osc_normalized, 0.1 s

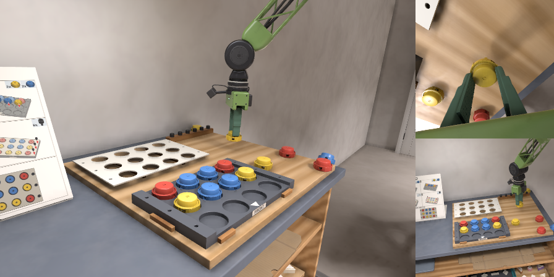R 1009 -72 74, 0 0 -100, 22 -97 0, 36. Base. Camera 1021 793 301, 8 -96 -28, -99 -10 5

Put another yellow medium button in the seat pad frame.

[-0.002, 0.144, 0.010, 0.000, 0.000, 0.000, 0.47, 0.000, 0.000, 0.000]
